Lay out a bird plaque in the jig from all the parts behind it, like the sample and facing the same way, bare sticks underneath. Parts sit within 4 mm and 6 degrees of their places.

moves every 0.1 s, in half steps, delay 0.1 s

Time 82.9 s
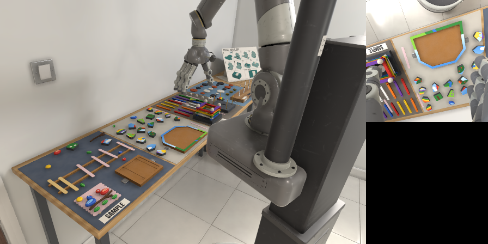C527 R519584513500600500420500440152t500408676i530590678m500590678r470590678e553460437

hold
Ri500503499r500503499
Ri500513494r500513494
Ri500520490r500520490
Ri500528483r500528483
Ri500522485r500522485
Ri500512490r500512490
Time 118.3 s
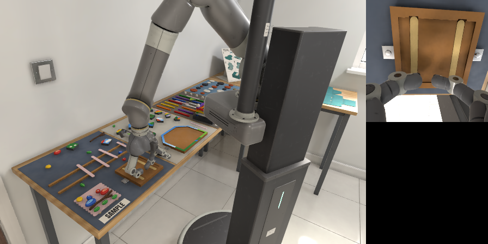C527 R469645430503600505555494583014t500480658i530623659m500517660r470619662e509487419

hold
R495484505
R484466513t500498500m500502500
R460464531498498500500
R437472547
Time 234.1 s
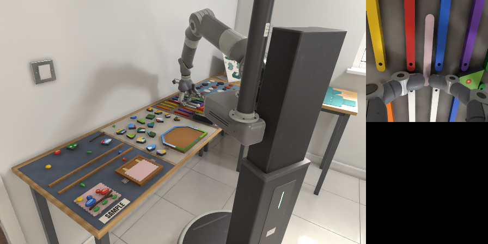C527 R513651618506600508555490583005t500484658i530625657m500512661r470625656e524519538

R502498500t500501500i500495505m500497499
R502494500i500495504
R500488500i500495504r500496503
R500484500m500498499
R500488500
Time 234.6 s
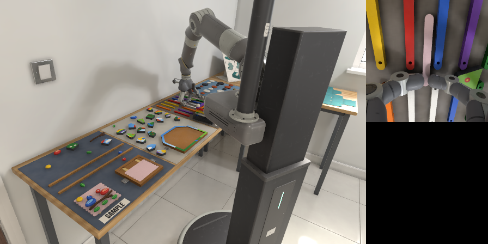C527 R513650618506599508555490583005t500483658i530617663m500511660r470619662e524518537

hold
hold
R497480492500494500500
R493460479500488500500
R484456448500482500500
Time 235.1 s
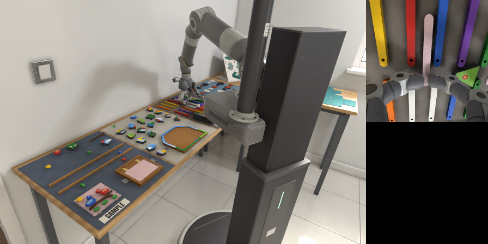C527 R513647617506599508554490584005t500483658i530616664m500511660r470616664e524515536

R475466419498476500500
R468480400498472500500
R466492390498472500500
R466500388496472501500
R464500388496470501500
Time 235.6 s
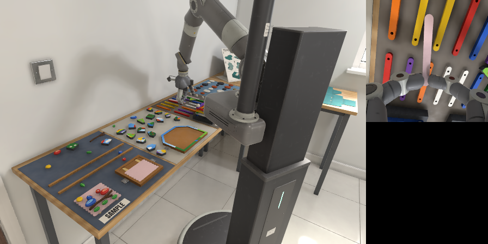C527 R506639595503600509533490594005t500483658i530616664m500511660r470616664e522497524

R466500388496470499500
R465500386496472499500
R463500386498472500500
R466500388498470500500
R466500388496470499500
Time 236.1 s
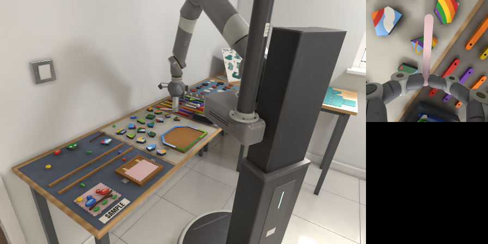C527 R496639563500600508505492600005t500483658i530616664m500511660r470616664e519486511

R464500388496472499500
R464500388498472498500
R463500386498470500500
R466500388496470501500
R466500390496472499500
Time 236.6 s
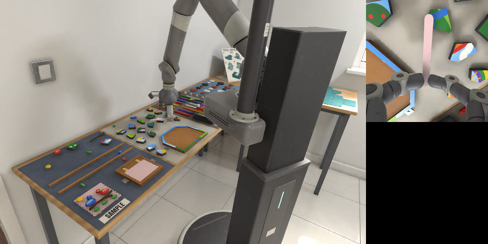C527 R486639531499600506476494597005t500483658i530616664m500511660r470616664e515480496

R464500388498472498500
R463500386498470498500
R466500388496470499500
R466500390496472499500
R464500388498472500500
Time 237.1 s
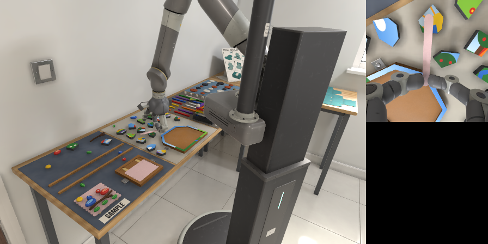C527 R476639499499600503449497586005t500483658i530616664m500511660r470616664e509478480

R463500386498470500500
R466500388498470498500
R466502390498472498500
R466508392498472500500
R468516402498474500500
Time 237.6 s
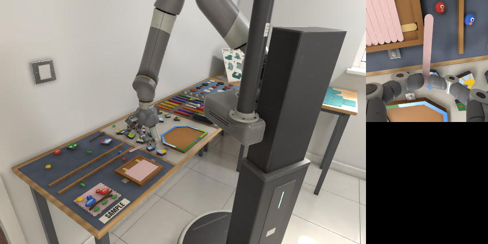C527 R466639468499600502427498569005t500483658i530616664m500511660r470616664e505479461

R479530432500478498500
R488536463500484500500
R494524485
R499506496498498500500
hold
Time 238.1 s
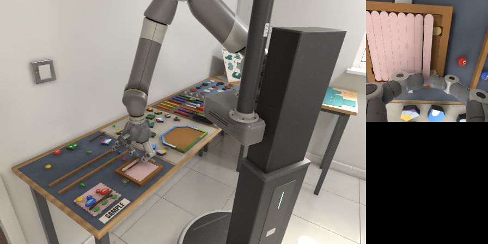C527 R461646451500600502416499555005t500483658i530616664m500511660r470616664e499486452

hold
R500504502
R500508502500502502500m500499500
R500508502
R500506500i500501500r500501500
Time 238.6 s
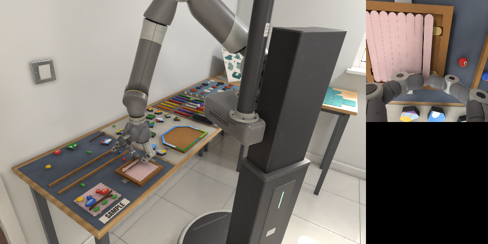C527 R461647452499600501417499555005t500483658i530616664m500511660r470616664e499486452

R500504500t500500499i500501500
Rt500499500i500499500m500501499r500499500
Rt500497500i500500499m500502499r500499500
Rt500496501i500500499m500504500r500499500
Rt500497500i500504497m500506500r500504497
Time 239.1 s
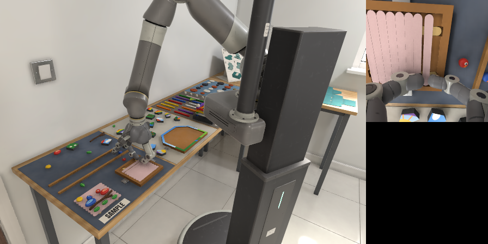C527 R461648452499600501417499555005t500483658i530616664m500512660r470616664e498487452

Ri500505496r500506495
Ri500506496r500507495
R498498500i500505496m500501500r500505496
R491496495r500503497
R480492487501500504500
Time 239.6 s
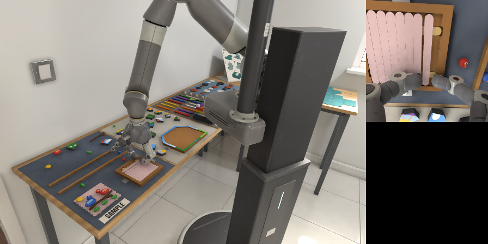C527 R461648452499600501417499555014t500480658i530623659m500518660r470623659e498487452

R460494476503500506500r500504497
R449500472505500507500r500503497
R465506481r500505496
R489508494r500502498
R504504499
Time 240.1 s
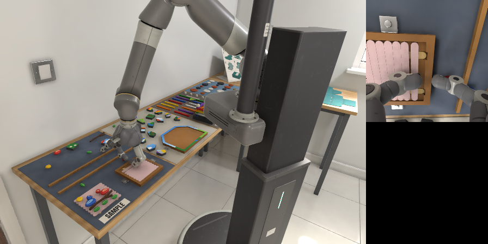C527 R451647446495600504417494555015t500480658i530624657m500518660r470623658e497489446

R506502497
R507502495
R508500497
R508500497
R506500497t500500501
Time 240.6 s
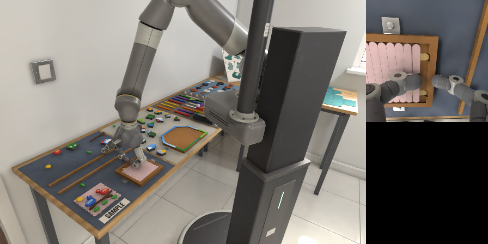C527 R453648445495600503417494555014t500480657i530624657m500518660r470625657e497489445

R504496497
R502490500
R500484500
R500482500
R500488500
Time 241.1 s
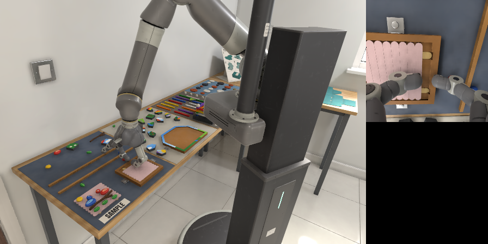C527 R453646445495600503417494555014t500480658i530624657m500518660r470625657e499487445

hold
hold
R504480512500496500500t500498500m500502500
R511460529500490500500
R526462563502486500500
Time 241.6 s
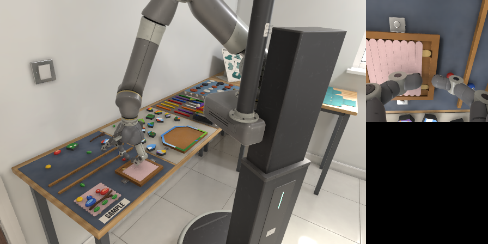C527 R454643446495600504416494554015t500480658i530624657m500518660r470625657e501485446

R537474591502482500500
R540488607502480500500
R543496615502478500500
R547500616502478500500
R545500616502478500500
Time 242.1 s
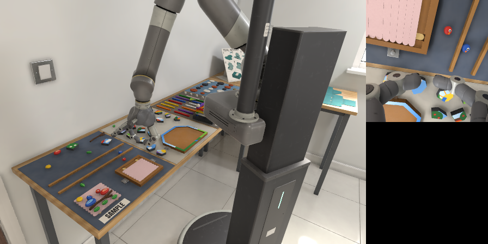C527 R463637471494600504408492538018t500479658i530624657m500520660r470625657e507477464

R545500616504478499500
R547500614504480501500
R545500616502480502500
R545500616502478500500
R545500616504478499500
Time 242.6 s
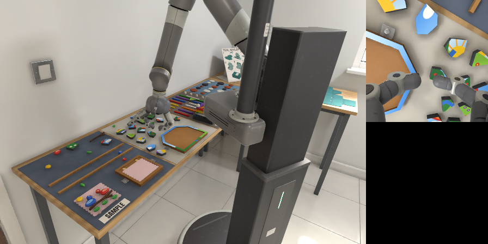C527 R476637503492600505402491517018t500478658i530624657m500520660r470625657e516476488

R545500616504480501500
R545500614502480502500
R544500612502480502500
R544500612502480502500
R544500612502480502500
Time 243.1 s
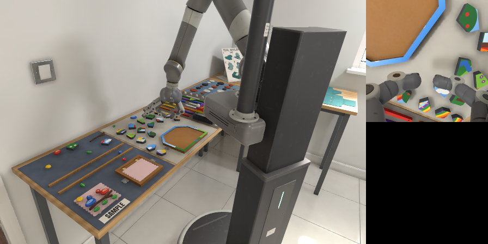C527 R488637536490599506401490496018t500478658i530624657m500520660r470625657e532478512

R545498616502480502500
R547500616502478502500
R545500616502478502500
R545500616502480502500
R545500616502480502500
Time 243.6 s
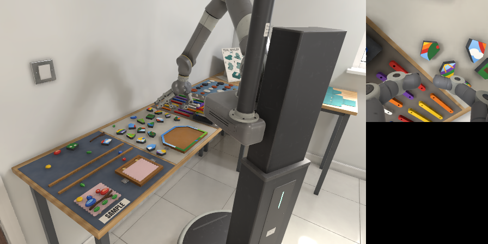C527 R500637568487599505404489475018t500478658i530624657m500520660r470625657e554487531

R545500616505478503500
R545500614503478504500
R545500616502478502500t500501500
R545500616502478502500m500499500
R545502616503478504500
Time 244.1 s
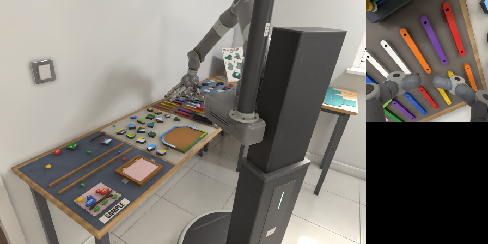C527 R513637601485599503412488455018t500479658i530624657m500520660r470625657e572501544

R545500614503480504500
R542500611504480501500m500499500
R536504598504482501500
R529510582502484502500
R526512575502486502500
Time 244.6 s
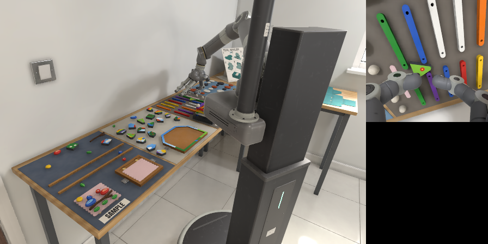C527 R524637629482598501422486439016t500479658i530624657m500519660r470625657e577523552

R522524559504488501500
R515536540504490501500
R507528521
hold
R500498502
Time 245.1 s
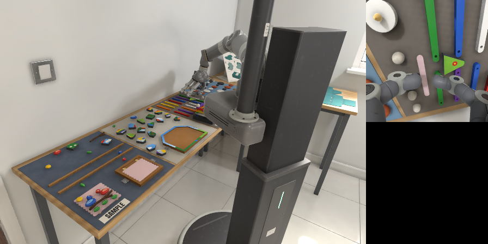C527 R530644645480598500430485430016t500479658i530624657m500518660r470625657e572542556

hold
hold
R500512502
R500522502500498500500
R500526502
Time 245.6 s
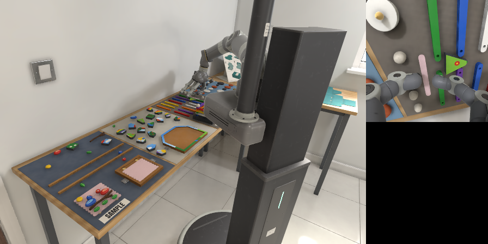C527 R530645645480598501429486430016t500479658i530624657m500518660r470625657e571543556

R500522502
R500512502
hold
hold
hold
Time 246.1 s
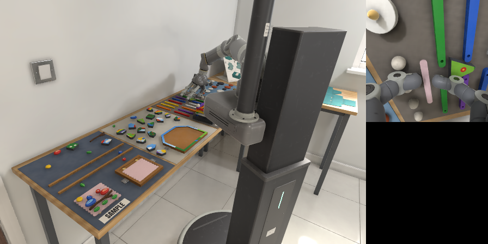C527 R530649645480598500430486430016t500479658i530624657m500518660r470625657e570547556

R502504500500502498500
R502508500
R500508498
R500506500
hold
R500506498
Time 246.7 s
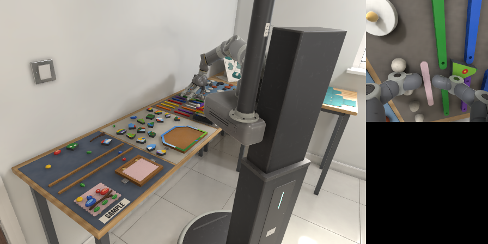C527 R530650645481598500429487430015t500480658i530624657m500518660r470625657e569548556

Rt500503501m500496500
Rt500504501m500495500
Rm500495500
Rt500503501m500495500
Rt500503501m500495500
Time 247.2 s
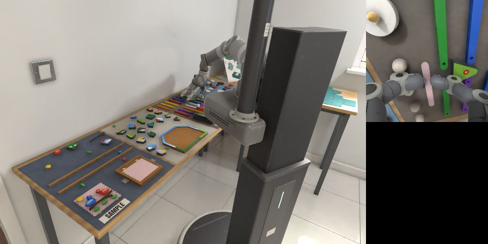C527 R531651646481598501429487430007t500484657i530624657m500514660r470625657e570548556

Rt500498500m500499499
R498504498t500499499i500497502m500498498r500497503
R498502498i500495504r500494505
R498496498t500501500i500494505m500498499r500494505
R500488500i500495504m500498500
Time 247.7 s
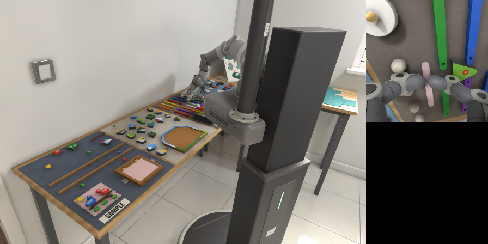C527 R530651645481598500429487430005t500484657i530622659m500511659r470623659e570548556

R500484500i500496503r500496503
R500488500
R500496500t500504501i500508494m500497501r500506495
Rm500497501
Rt500504501
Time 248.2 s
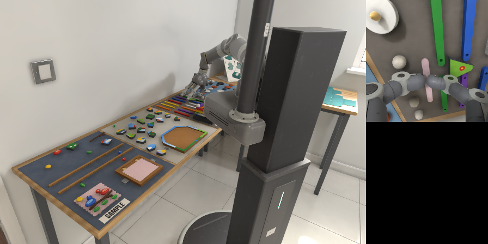C527 R530648645481598500429487430000t500486658i530621660m500509660r470620661e570546556

R500496500t500505500
R500492500t500502499i500498501m500496498r500498502
Ri500496503r500493505
Ri500496504r500493506
Ri500498501m500496498r500493505
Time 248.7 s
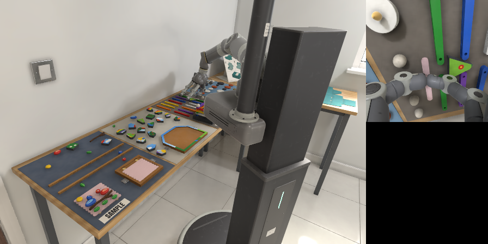C527 R530647645481598500429487430000t500488658i530618663m500508660r470620661e570545556

R500492500502500500500i500502498m500497499
R500476500506502497500t500497499i500503497m500503499r500502499
R505456503511506494500t500493500i500506495m500509500r500508494
R510438515519508491500t500491501i500506495m500511500r500509493
R520438533524510488500t500493500
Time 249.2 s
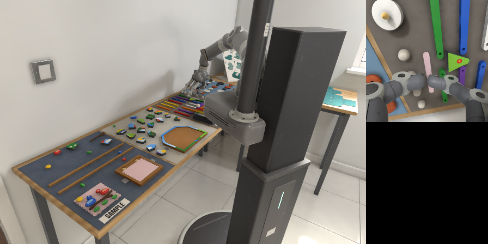C527 R531642646483598505428492432001t500486658i530620661m500510660r470620661e572537556

R534456557528512485500
R542478572530514485500
R544494574530512483500
R536508563524508484500
R523518545518506489500
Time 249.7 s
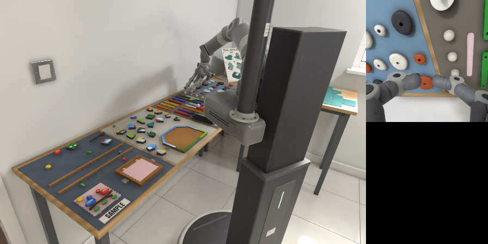C527 R542632664500594534421521442017t500479657i530624657m500519660r470625657e570527554

R514518526513504492500
R508510511507502495500
hold
hold
hold
